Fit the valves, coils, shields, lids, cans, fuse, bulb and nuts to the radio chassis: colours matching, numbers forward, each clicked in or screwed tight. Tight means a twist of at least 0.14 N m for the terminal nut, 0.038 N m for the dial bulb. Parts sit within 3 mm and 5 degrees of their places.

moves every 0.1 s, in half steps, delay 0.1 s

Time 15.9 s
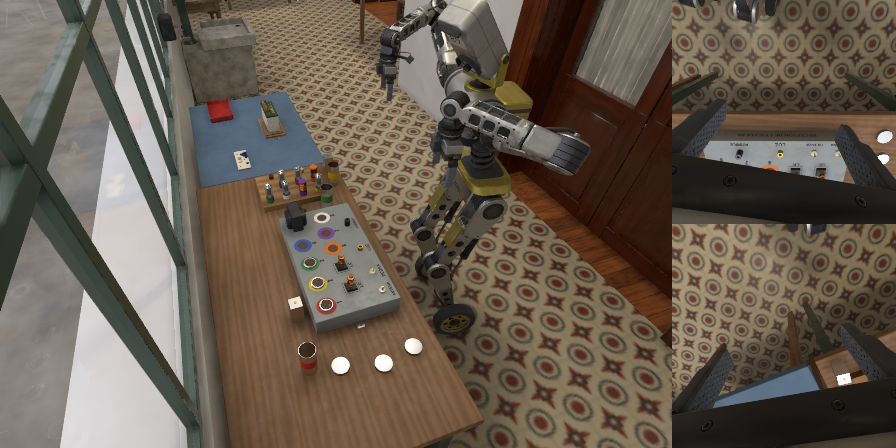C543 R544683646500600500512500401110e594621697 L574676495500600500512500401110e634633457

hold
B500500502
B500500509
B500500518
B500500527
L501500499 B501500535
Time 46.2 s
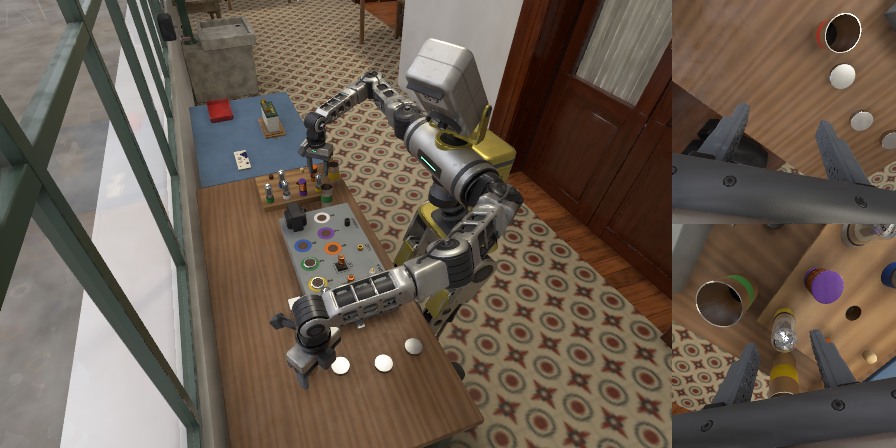C543 R476727565500600500406500535052e527659614 L487708356500600500565500576068e554647383

R500542500
R500526500
R500512500
R500504500
hold
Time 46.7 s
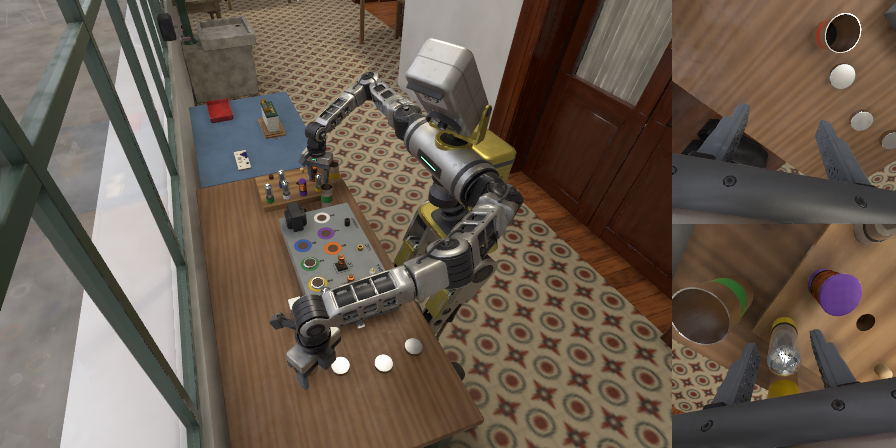C543 R476735565500600500406500535052e525660613 L487708356500600500565500576068e554647383

R500500500499500501460
R500500500500500500460
R500500500500500500460
R500500500500500500490
R500500500500500500490
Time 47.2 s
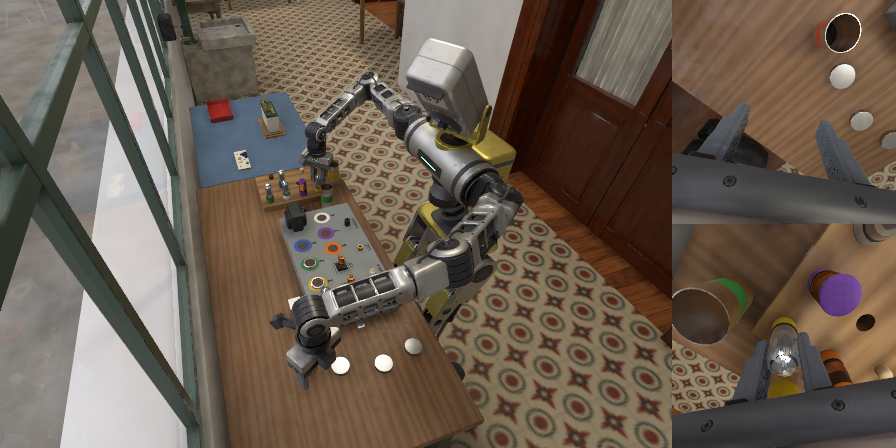C543 R476735565500600500406500535027e526660613 L487708356500600500565500576068e554647383

R500500500500500500490
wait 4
R500482500
R500462500500502500500
R500438494500508500500
R501420487500516500500e503502503
R501410474500522500500e489504498
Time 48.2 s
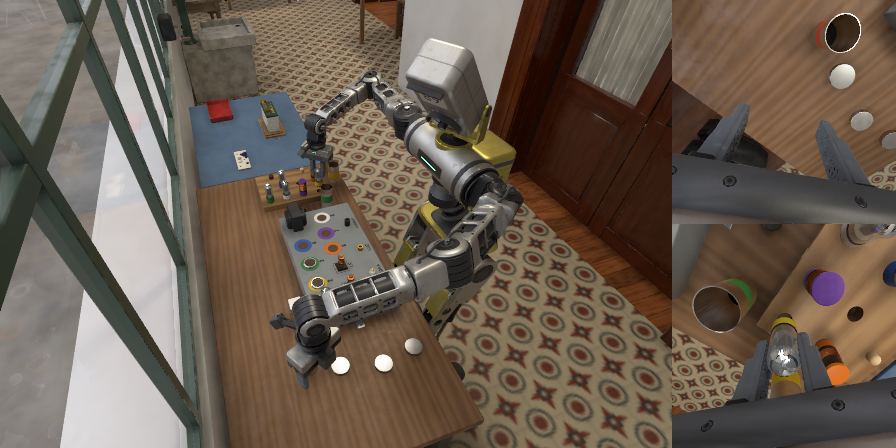C543 R476722563500600500409500541027e527659614 L487708356500600500565500576068e554647383

R501412460500524500500e472502489
R502422440501526499500
R503436425501530499500
R502452413500532500500
R503466406500534500500e425490449
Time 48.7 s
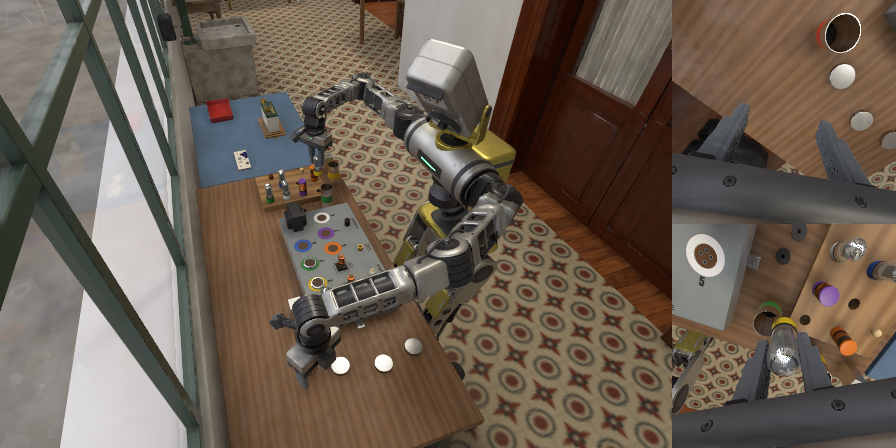C543 R477702546500600500423500563027e513659607 L487708356500600500565500576068e554647383

R504480402500534500500e423484442
R503488401499536499500
R502496402499536499500
R503502404499536501500
R503508404499536501500
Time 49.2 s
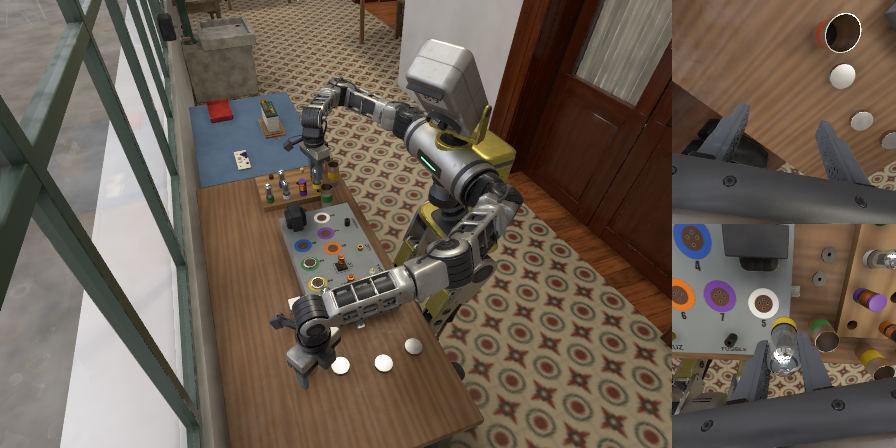C543 R478699521500600500445500583027e496656592 L487708356500600500565500576068e554647383

R503512406500536500500
R502514408500536500500
R503514406499536501500
R503516404499536501500e469494411
R503516404500534500500
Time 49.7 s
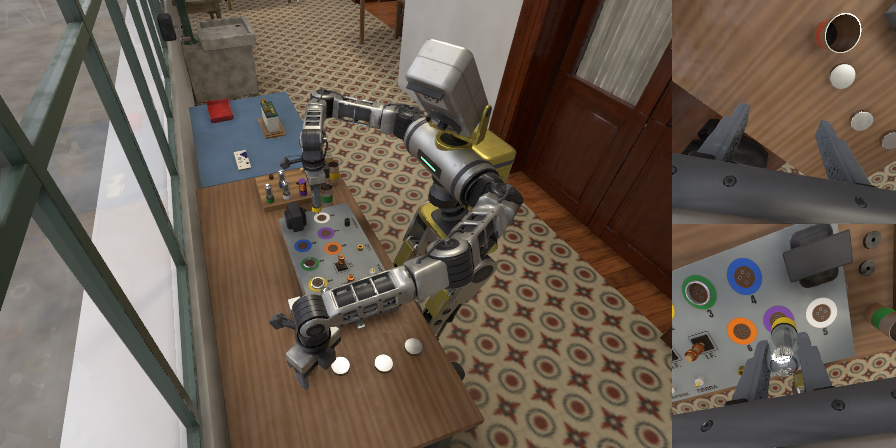C543 R479703492500600501480499598027e481655564 L487708356500600500565500576068e554647383

R503514404499534499500
R503516401499534501500
R504518399499534501500
R504518399499532501500
R503520401499530501500
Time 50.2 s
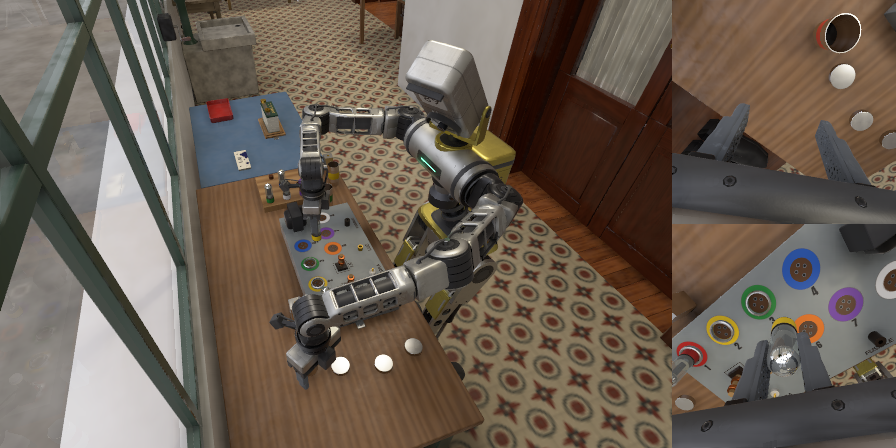C543 R480708464500600500512500599027e479656536 L487708356500600500565500576068e554647383

R503522404500526500500
R502524413500522500500
R500526428499518501500
R500528449497514500500
R501528469497510500500
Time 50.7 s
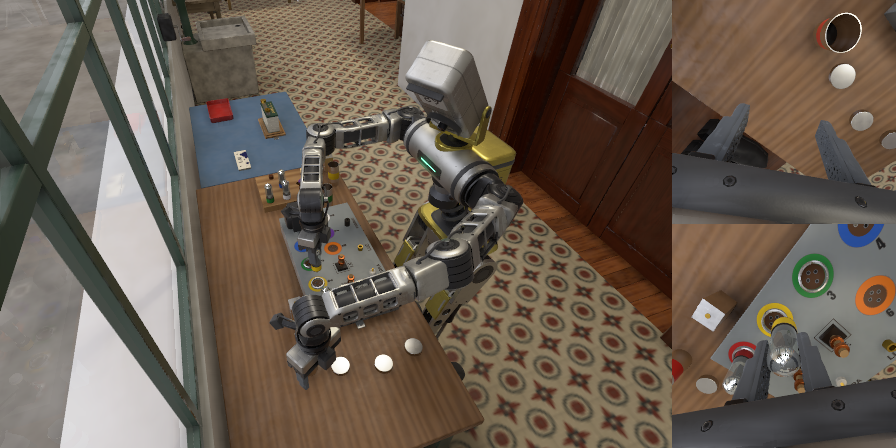C543 R481714444500600501531499595027e484659517 L487708356500600500565500576068e554647383

R499526486
R500522494
R500512500500500500500
R499504501
hold
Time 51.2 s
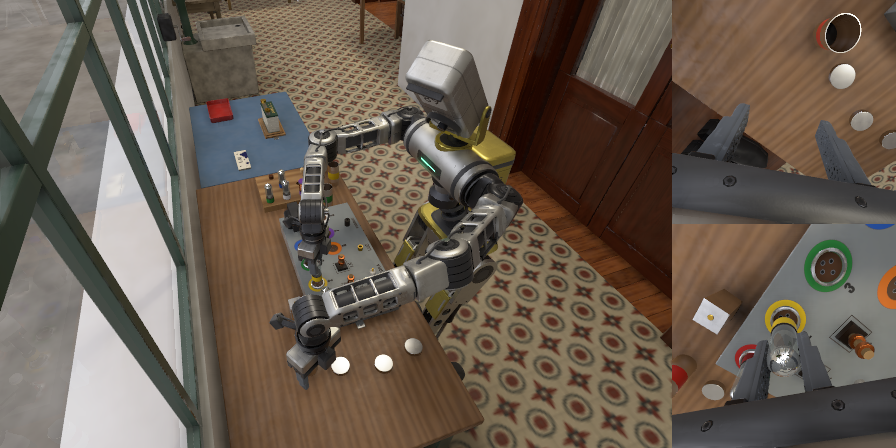C543 R481719441500600500534500594027e485662513 L487708356500600500565500576068e554647383

R500500500
R500502500
R501512501
R501522501
R501524501
R500520500
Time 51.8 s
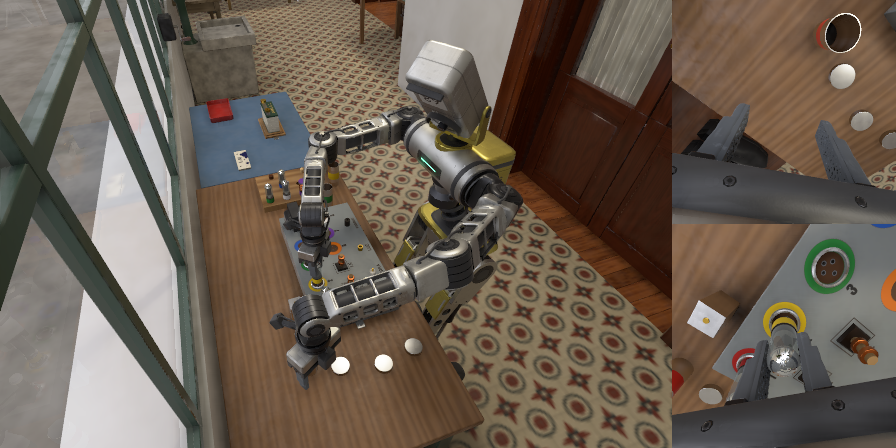C543 R481724441500600500534500594027e485664513 L487708356500600500565500576068e554647383

R500518500
R500520500
R500524500
R500528500
R499534501
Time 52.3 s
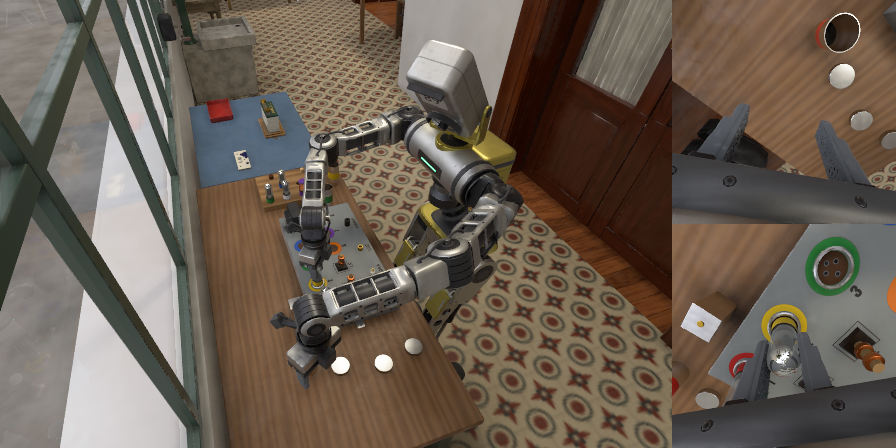C543 R481726441500600500534500594027e485665513 L488707356500600500565500576068e554647383

R499532501
R499532501
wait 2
R499520501
R499508501
R500500500
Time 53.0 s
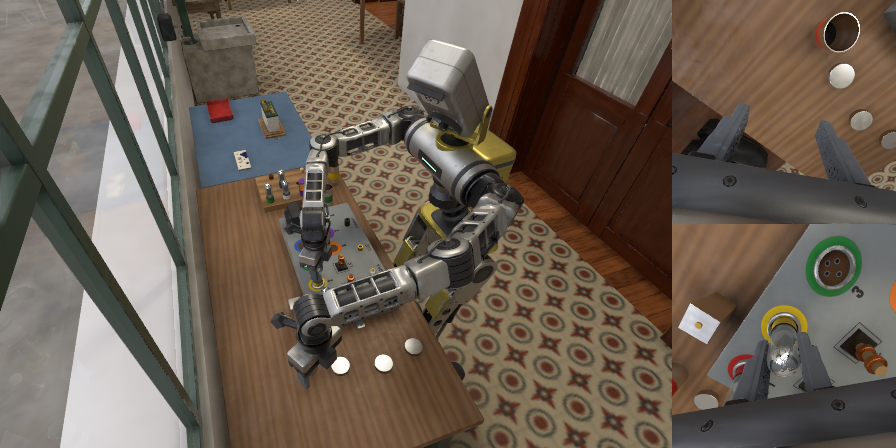C543 R481727441500600500534500594027e485666513 L488708356500600500565500576068e554648383

R499496499
hold
hold
hold
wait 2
R500496500500500500525
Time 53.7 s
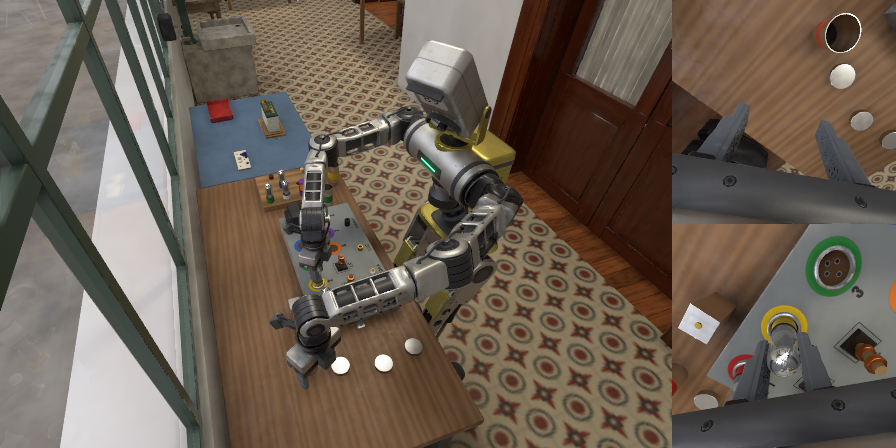C543 R481726441500600500534500594027e486666513 L487707356500600500565500576068e554647383

hold
hold
hold
R500490500
R499468501
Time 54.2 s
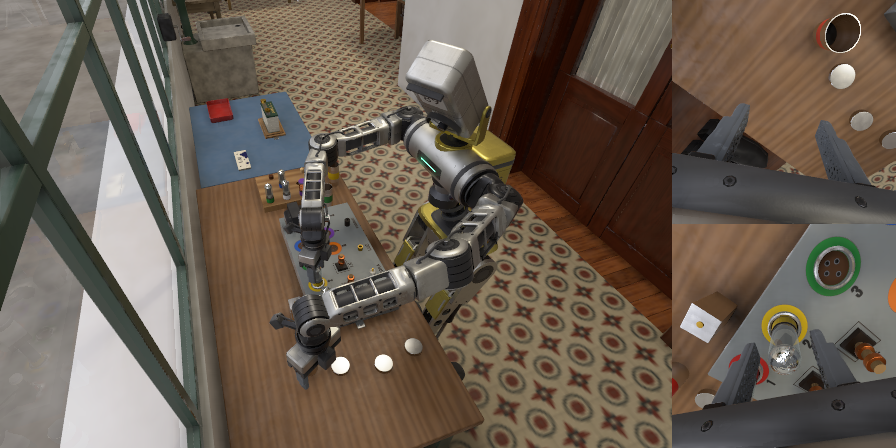C543 R481726441500600500534500594052e485665513 L487708356500600500565500576068e554647383

R495444509500498500500
R490426520500494500500
R481432545500488500500
R467454573500480500500
R458476589500476500500
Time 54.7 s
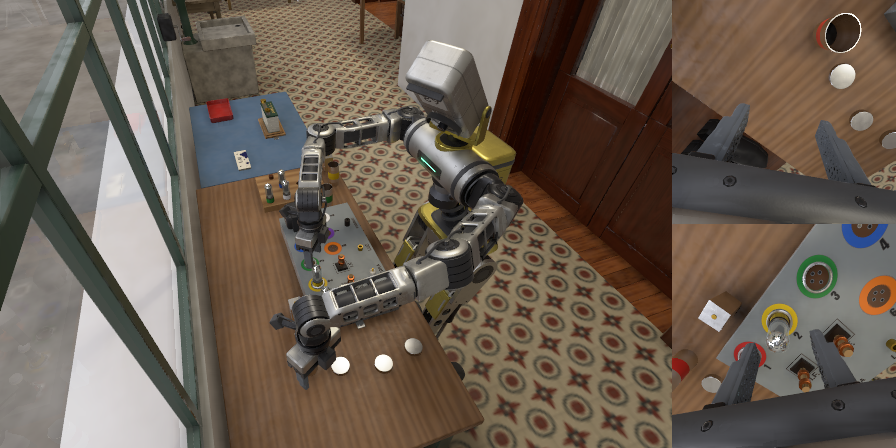C543 R479711446500600500529500596052e483658518 L487708356500600500565500576068e554647383

R454486593500474500500
R454492593501470499500
R456496595501468499500
R456498595500468500500
R456500595500468500500
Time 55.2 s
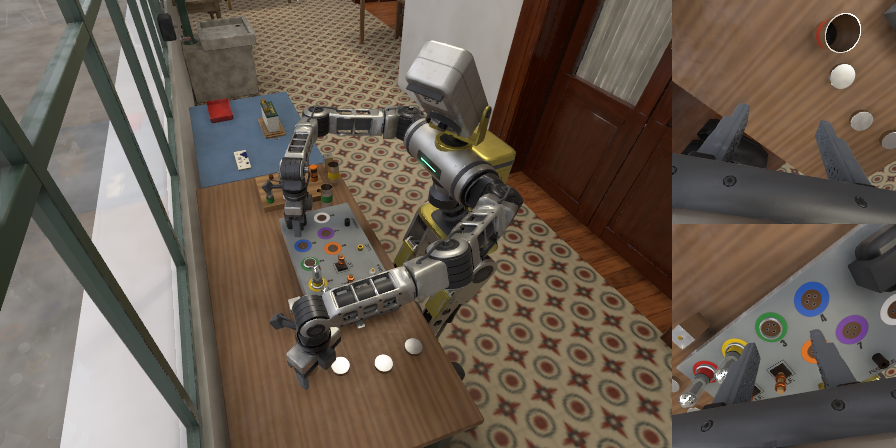C543 R466707471500600500502500600052e479656543 L487708356500600500565500576068e554647383

R456502595501466501500
R456502595501466501500
R456500595500466500500
R454500593500464500500e519498565
R454502593500464500500e520496558
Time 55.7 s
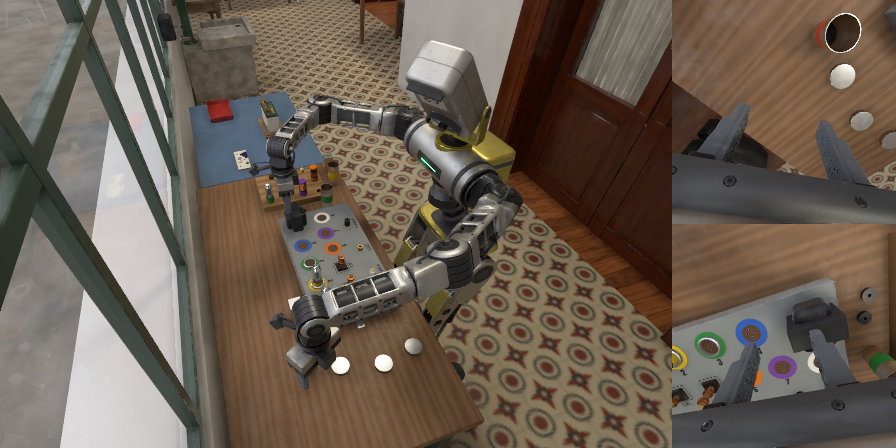C543 R454707498500600500471500596052e482658565 L487708356500600500565500576068e554647383

R456502595500466500500
R456504595501468499500
R456504595501468501500
R456508595501468501500
R454512593500472500500
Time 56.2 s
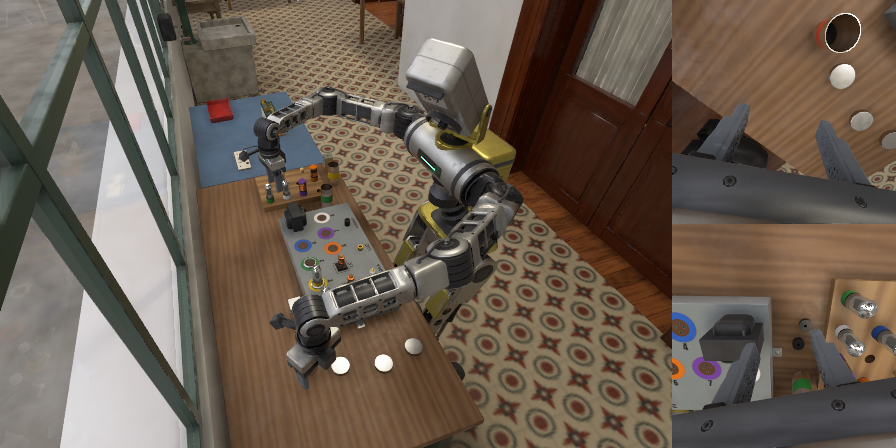C543 R441707524500600500442500581052e488658580 L487708356500600500565500576068e554647383

R457518587500476500500
R463522577500478500500
R473528557501484501500
R485534535501490501500
R491534516500494500500
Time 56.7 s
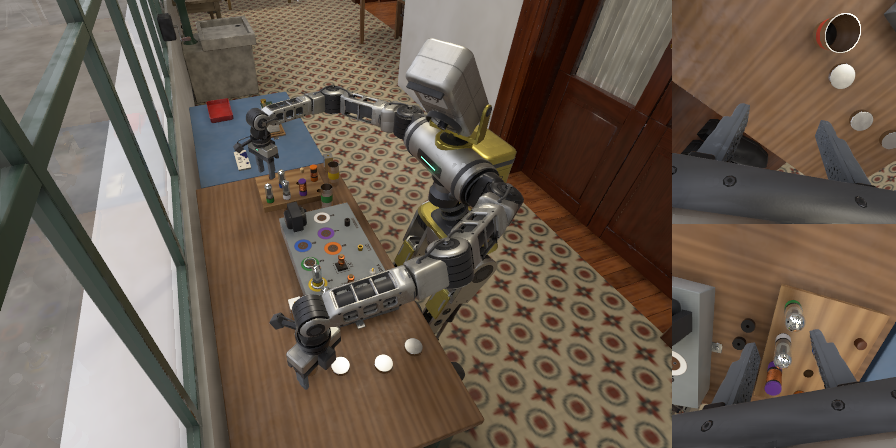C543 R430714547500600500425500566052e491661586 L487708356500600500565500576068e554647383

R497530506
R500520500
hold
hold
hold
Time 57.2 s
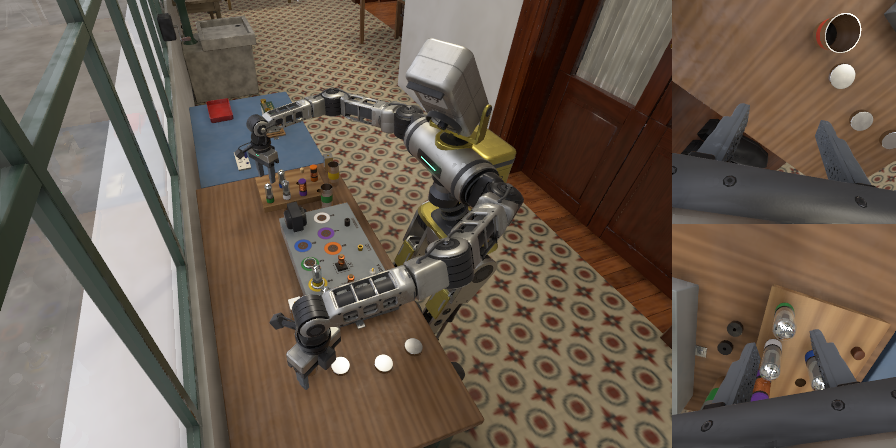C543 R430719549500600500424500565052e491662586 L487708356500600500565500576068e554647383

hold
R499514499
R497528500
R497544500
R500554500
R500552500
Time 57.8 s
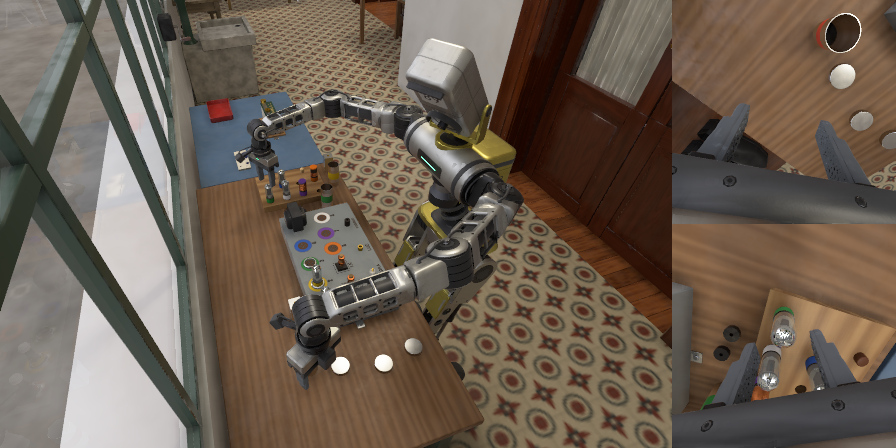C543 R429727548500600500424500565052e491665585 L487708356500600500565500576068e554647383

R500542500
R500528500
R500512500
R500504500
hold
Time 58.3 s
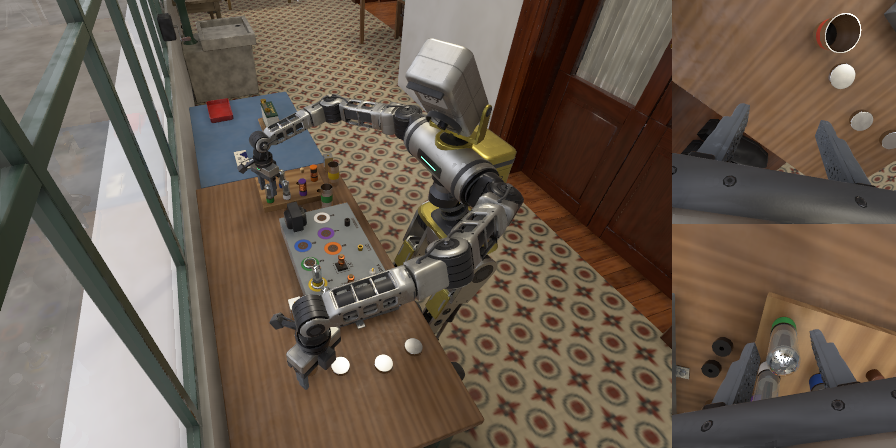C543 R429735548500600500424500565052e491668584 L487708356500600500565500576068e554647383

R500500500500498500460
R500500500500498500460
R500500500500500500466
hold
hold
hold
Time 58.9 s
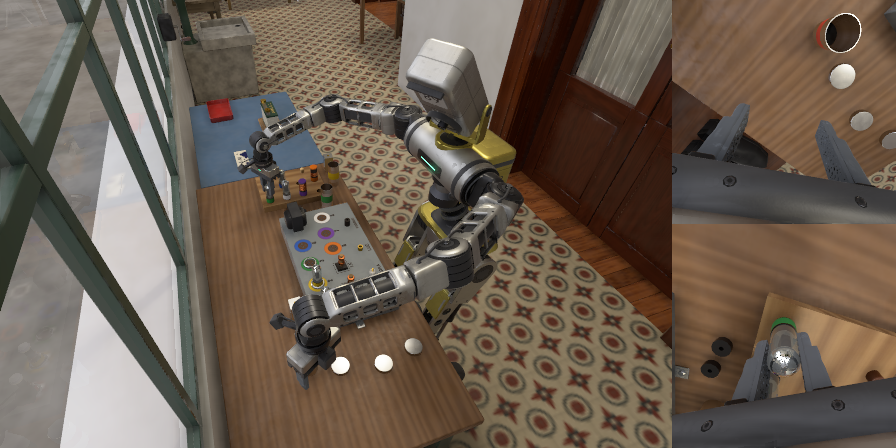C543 R429735548500600500423500564027e491668584 L487708356500600500565500576068e554647383

R500482500
R500462494501502501500e502482504
R501448469500512500500e492478491
R501446439500524500500e484482475
R502456416500532500500e475482462
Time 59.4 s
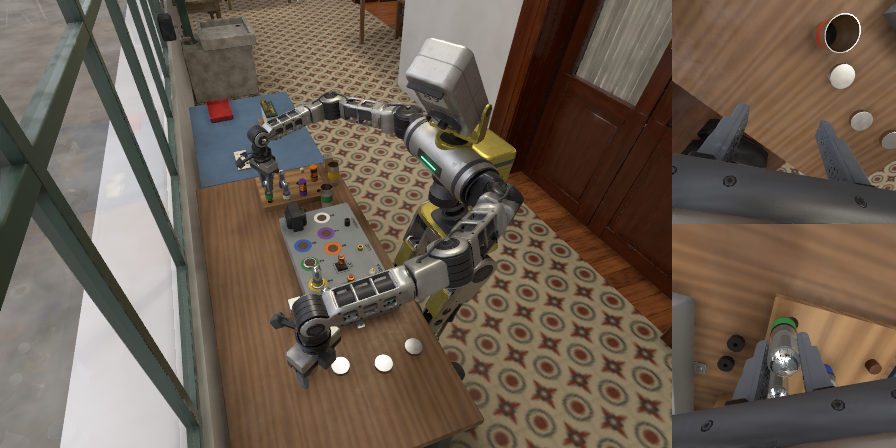C543 R429726544500600500428500569027e490665584 L487707356500600500565500576068e554647383

R506468409500536500500e475488453 Le499502501
R509472412500536500500
R514480416500538500500
R515486420500538500500
R518486422500536500500
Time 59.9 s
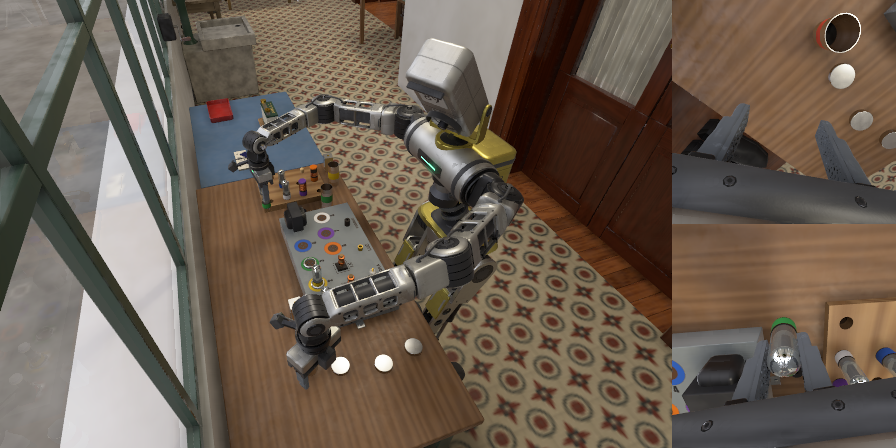C543 R432718518500600500459500591027e483662569 L487708356500600500565500576068e554647383

R523488426500536500500
R526488429500538500500
R527488430500538500500
R530490433499536499500
R535490434499536499500
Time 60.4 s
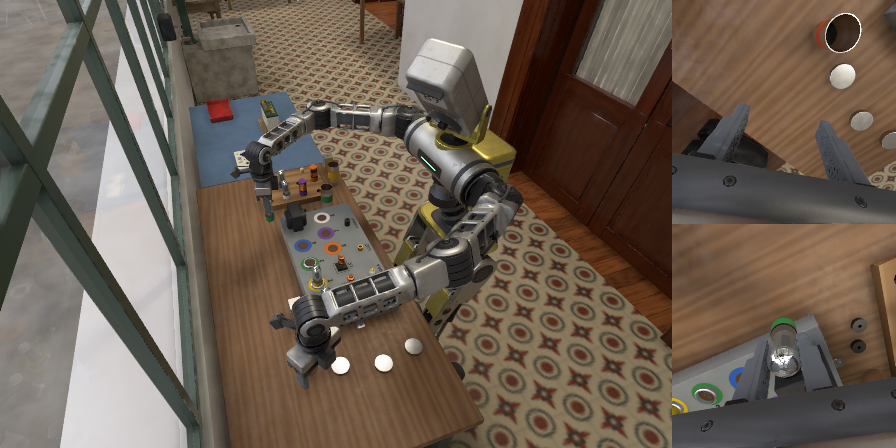C543 R439715500500600500490500599027e480661560 L487708356500600500565500576068e554647383

R537490437500538500500
R540490437500538500500
R546492436500536500500
R550492438500536500500
R553492437500538500500
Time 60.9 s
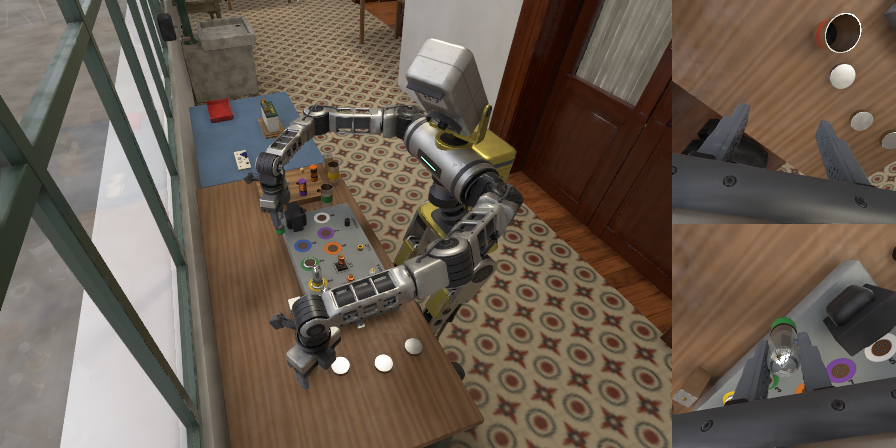C543 R452712480500600500528500596027e479660547 L487708356500600500565500576068e554647383

R559496437500538500500e500490457 Le500500500
R566500438500536500500
R568506442500534500500
R564512450499530499500
R549520463499522499500
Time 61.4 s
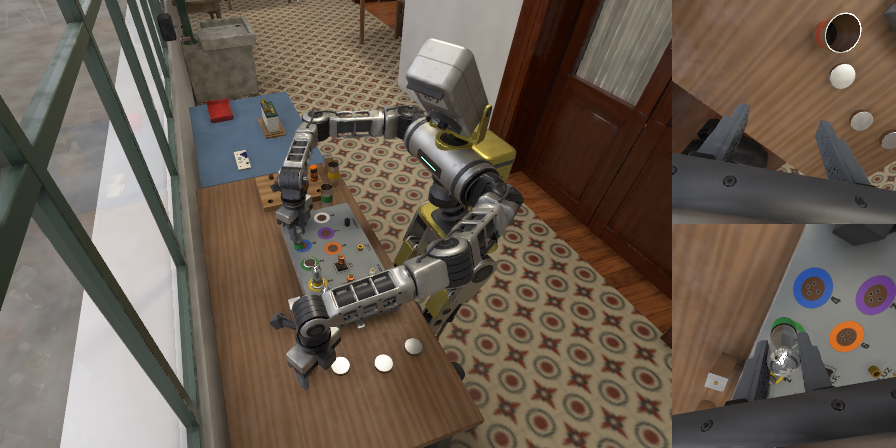C543 R470713464500600500558500582027e479659536 L487708356500600500565500576068e554647383

R533526475500514500500
R516528488500508500500
R505524497
R500514500
hold
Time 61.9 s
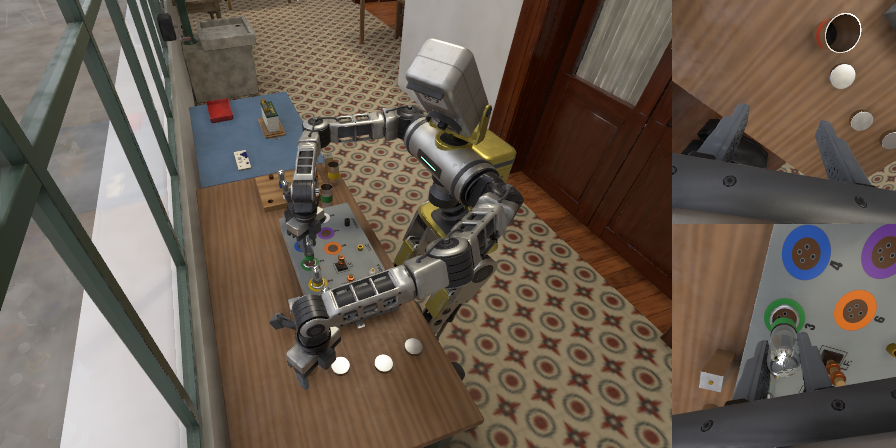C543 R474719461500600500563500577027e479662533 L487708356500600500565500576068e554647383

R499500501
hold
R500502500
R499512501
R500524503
R500524503
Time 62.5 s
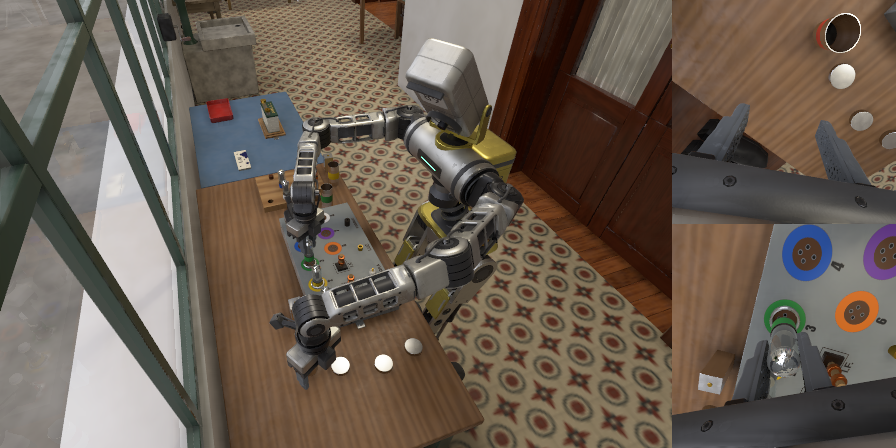C543 R474721461500600500563500577027e479664533 L487708356500600500565500576068e554647383

R499520501
R500518500
R499520501
R499524501
R499528501
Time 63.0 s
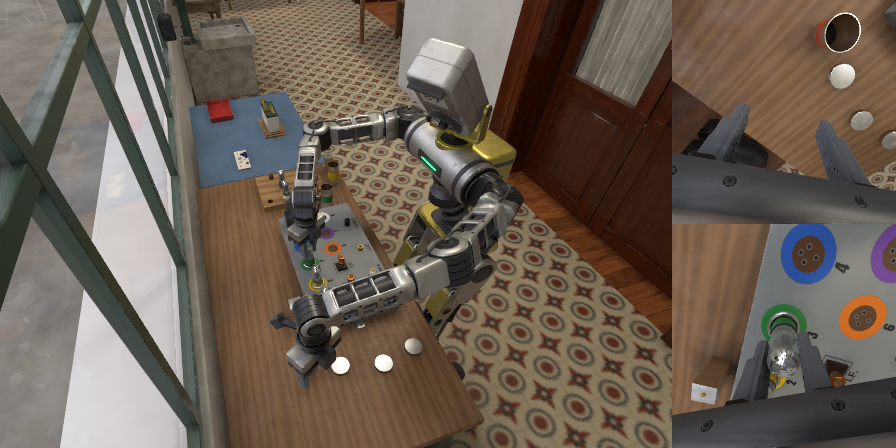C543 R474725461500600500563500577027e480666533 L488707356500600500565500576068e554647383

R499534501
R499532501
R499532501
hold
hold
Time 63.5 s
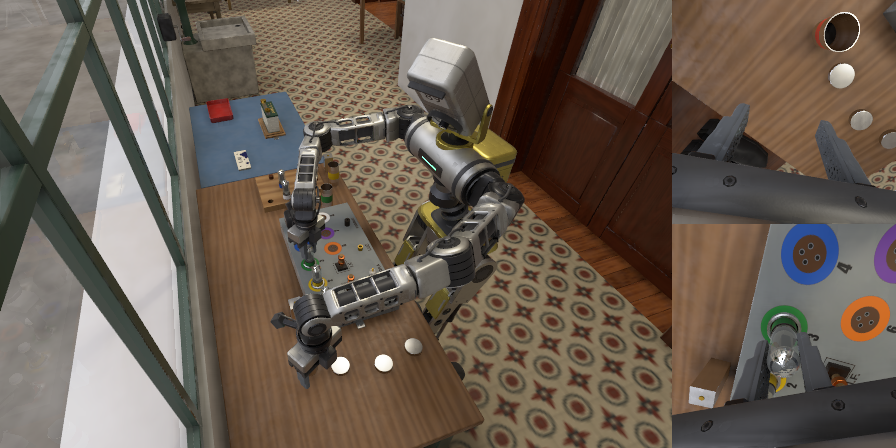C543 R474727461500600500563500577027e480666533 L488707356500600500565500576068e554647383

R499520501
R499508501
R499502501
R499496501
hold
hold
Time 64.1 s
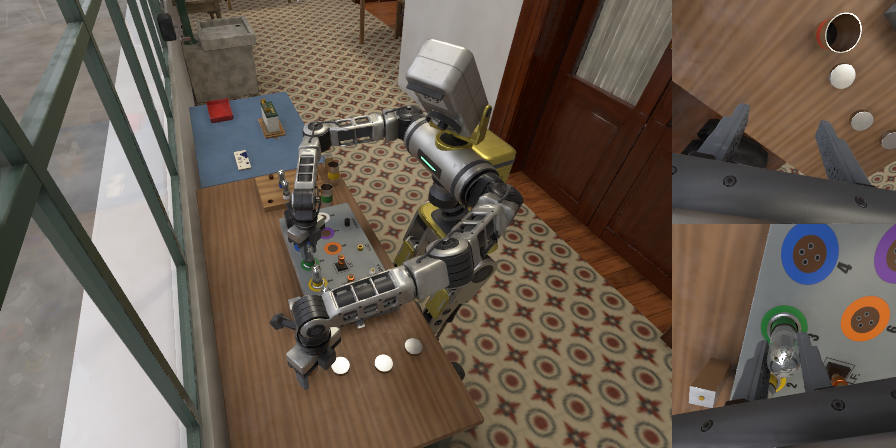C543 R474727461500600500563500577027e480666533 L487708356500600500565500576068e554647383

hold
hold
hold
R499496501500500500525
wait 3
R503490500
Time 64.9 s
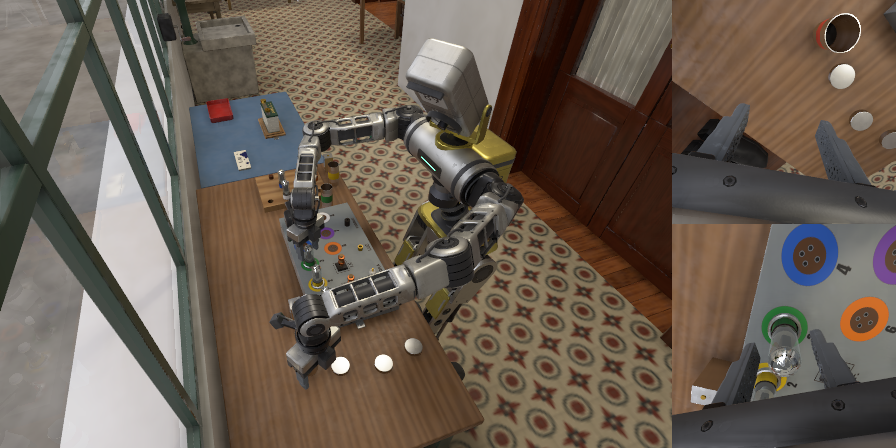C543 R474726461500600499563500577052e479666533 L487707356500600500565500576068e554647383

R503468500
R498444509501498501500
R491426522500492500500
R486430546500482500500
R476454575500474500500
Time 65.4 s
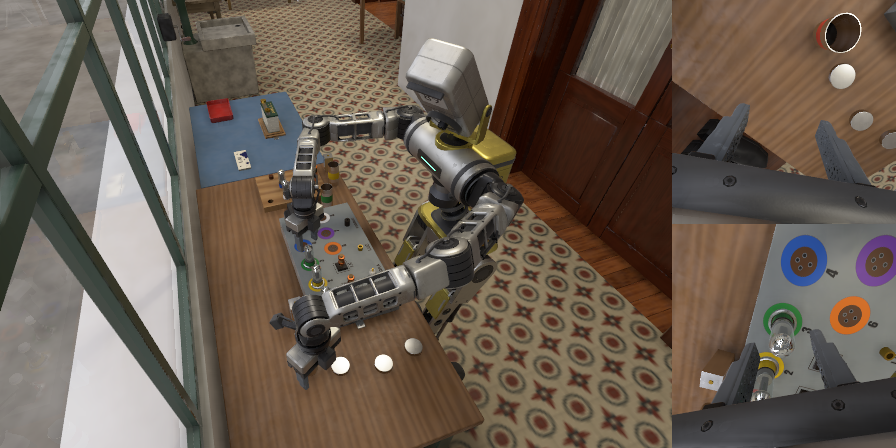C543 R473715463500600500561500579052e479660536 L487708356500600500565500576068e554647383

R470476594501470499500
R470488597501466499500
R473492594500464500500
R472496588500464500500
R472500585501464499500
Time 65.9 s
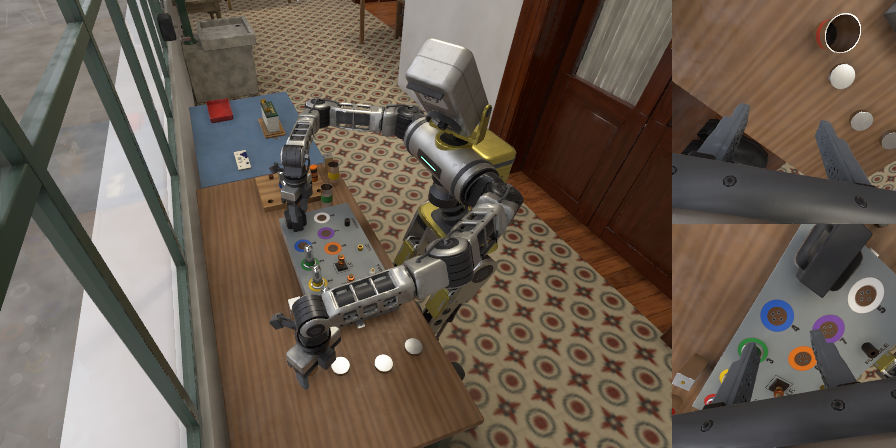C543 R465707490500600499532501595052e481658562 L487708356500600500565500576068e554647383

R475500582501464499500
R476500581500462500500
R475500579500462500500
R475500579501464501500
R476500578501464501500
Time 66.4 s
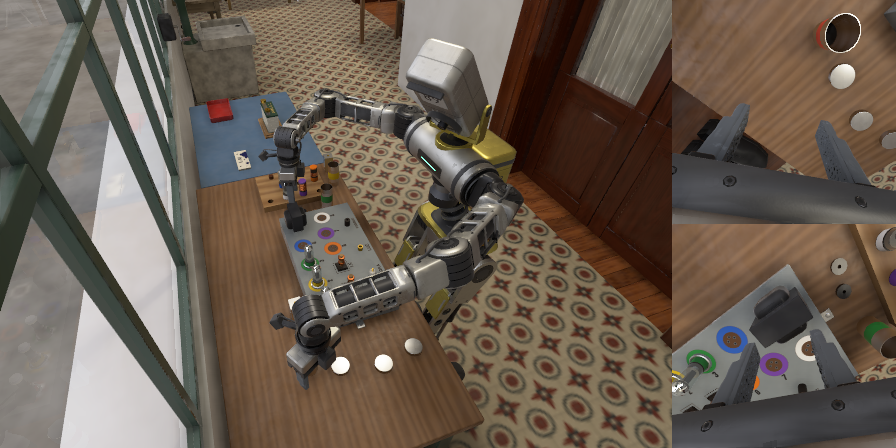C543 R458707513500600500497500600052e488659580 L487708356500600500565500576068e554647383

R476502578500464500500
R475502577500464500500
R475502579500464500500e529494539 Le500500500
R473502581500464500500
R474502584500464500500
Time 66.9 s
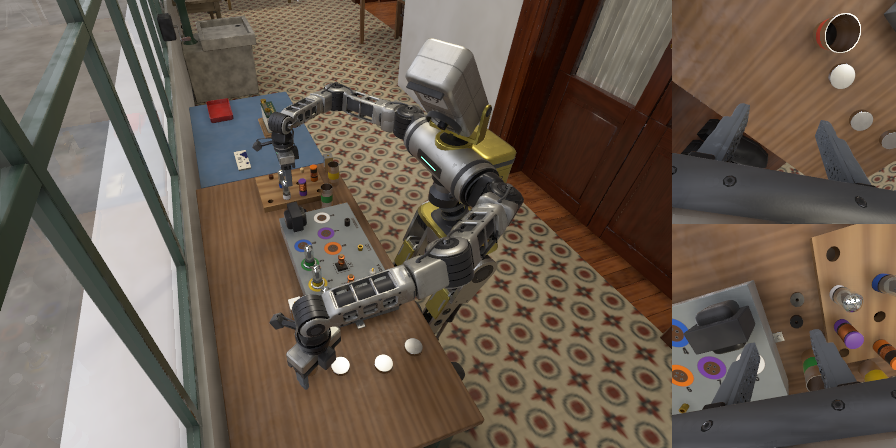C543 R451707535500600500464500593052e496659592 L487708356500600500565500576068e554647383

R474504586500462500500
R473508591501462501500
R470510594501464501500
R470516591500468500500
R475524582500472500500
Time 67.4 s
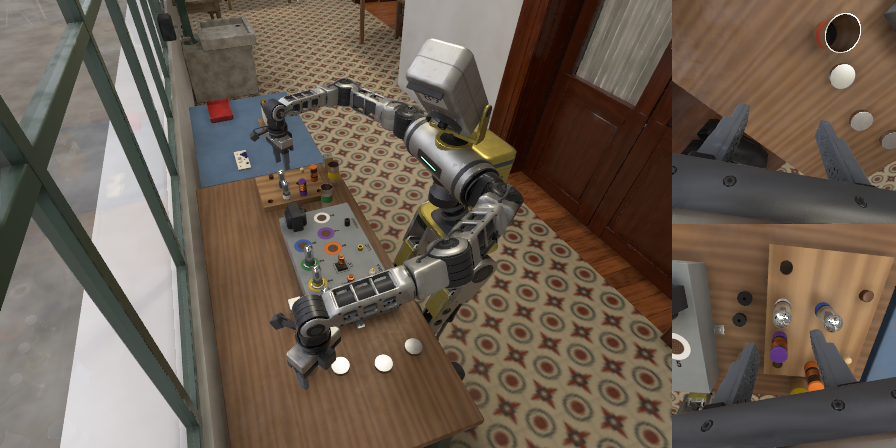C543 R443709560500600500434500575052e503660599 L487708356500600500565500576068e554647383

R482530562501478501500
R488534538501486501500
R492534517500492500500
R497528506
R500520500
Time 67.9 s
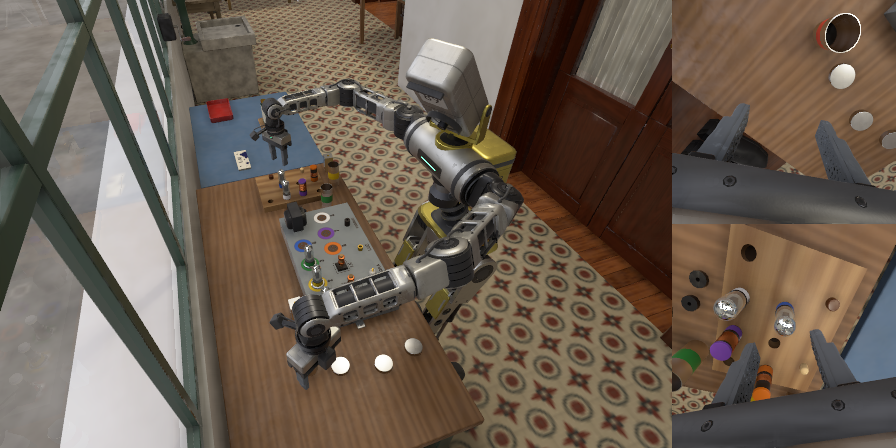C543 R439718572500600500424500564052e505661601 L487708356500600500565500576068e554647383

hold
hold
hold
R501514499
R501528499
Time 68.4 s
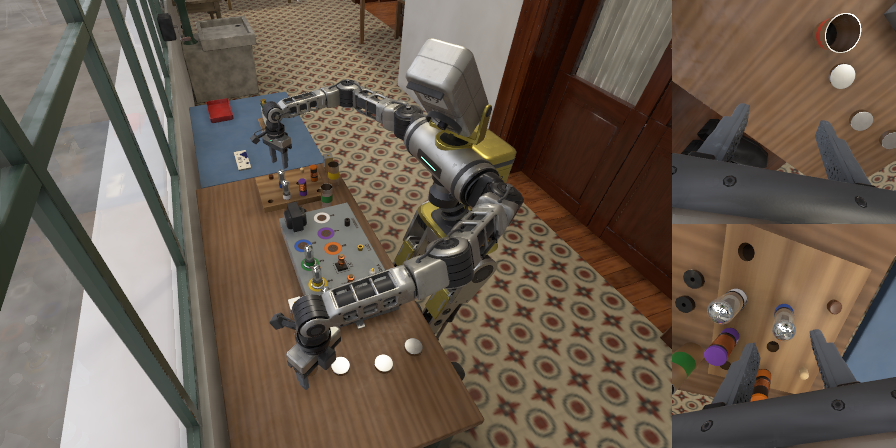C543 R439720572500600500424500565052e505662601 L487708356500600500565500576068e554647383

R500544500
R500552500
R500550500
R500542500
R500528500
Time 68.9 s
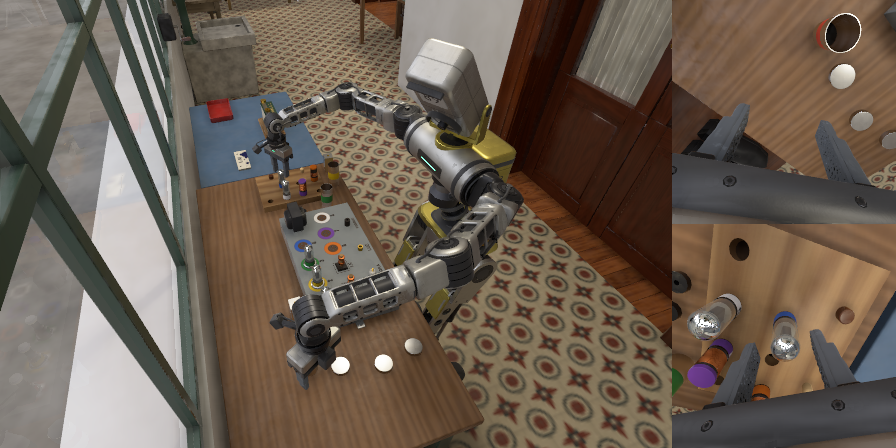C543 R439731571500600500424500565052e504664600 L487708356500600500565500576068e554647383

R500512500
R500504500
hold
hold
R500500500500500500460
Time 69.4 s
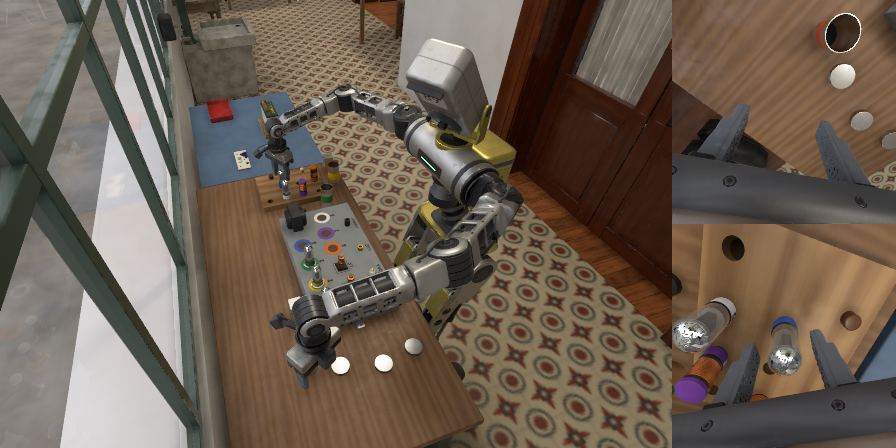C543 R439735572500600500424500565052e504665600 L487708356500600500565500576068e554647383

R500500500500500500460
R500500500500500500466
hold
hold
hold
R500482500
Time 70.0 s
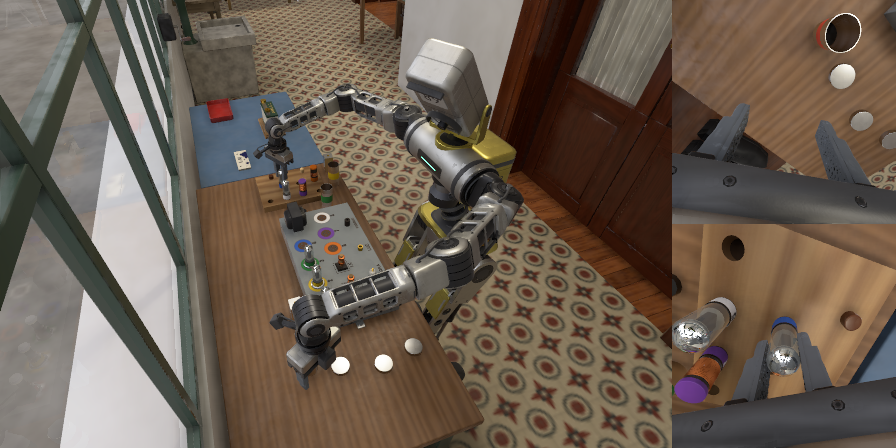C543 R439735572500600500424500565027e504665600 L487708356500600500565500576068e554647383

R499462499
R501436496500510500500
R502416491500520500500
R506406481500526500500e500476500 Le500500500
R510406468501530499500
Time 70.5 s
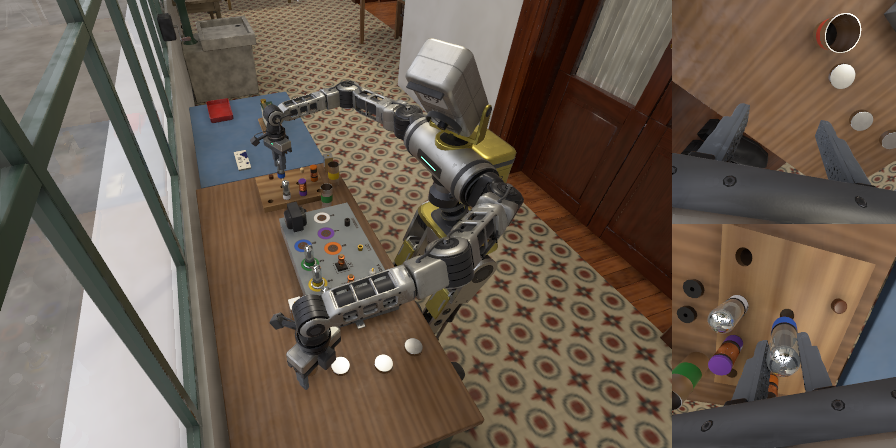C543 R439719570500600500430500572027e505663601 L487708356500600500565500576068e554647383

R514414454501534499500
R518426441500534500500
R520442432500534500500
R523458426500536500500
R522470421500536500500
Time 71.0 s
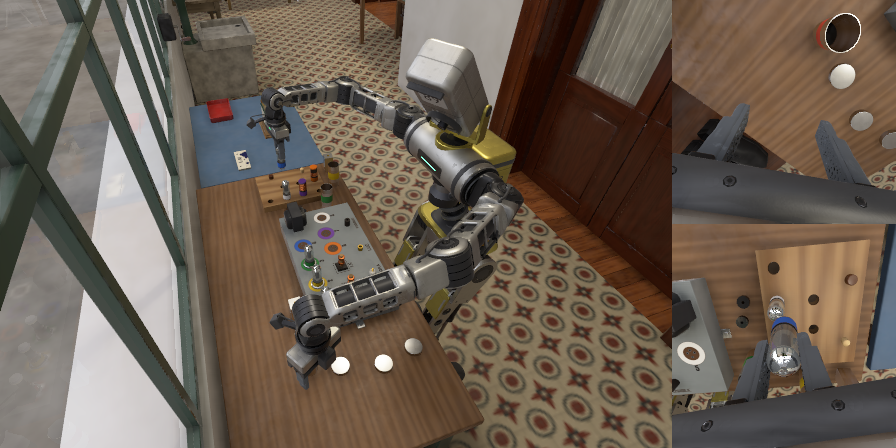C543 R445698553499600500460499592027e500657597 L487708356500600500565500576068e554647383

R524480419499536499500
R525488421499536499500e473486468
R524494422500536500500
R524500422500536500500
R522506421500536500500
